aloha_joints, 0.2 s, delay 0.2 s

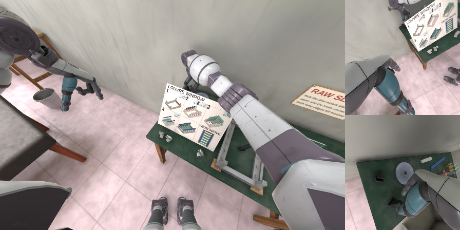R joints 73 10 -57 42 47 -108 105, 803 -121 87, -34 40 -85, -2 -91 -42, 19, tips 22 30 153, 23 86 155, 9 54 92. L joints 48 75 -26 128 85 -96 16, 446 371 365, -37 20 -91, -80 43 42, 85, tips 22 14 152, 22 -130 153, 9 -54 93. Torso joints 557. Base. Head 0 54. Camera 117 0 727, 58 0 -81, 0 -100 0
[0.841, 1.316, -0.460, 2.229, 1.490, -1.671, 0.282, 0.72, 0.022, 0.014, 0.152, 0.022, -0.130, 0.153, 0.009, -0.054, 0.093, 1.269, 0.181, -0.992, 0.740, 0.821, -1.882, 1.832, 0.16, 0.022, 0.030, 0.153, 0.023, 0.086, 0.155, 0.009, 0.054, 0.092, 0.557, 0.000, 0.000, 0.000, 0.002, 0.951]

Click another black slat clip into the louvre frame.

[0.841, 1.315, -0.461, 2.228, 1.489, -1.671, 0.282, 0.72, 0.021, 0.014, 0.152, 0.021, -0.129, 0.152, 0.008, -0.055, 0.093, 1.245, 0.182, -0.990, 0.758, 0.817, -1.874, 1.844, 0.16, 0.022, 0.030, 0.153, 0.023, 0.085, 0.155, 0.009, 0.054, 0.092, 0.558, 0.000, 0.000, 0.000, 0.002, 0.951]
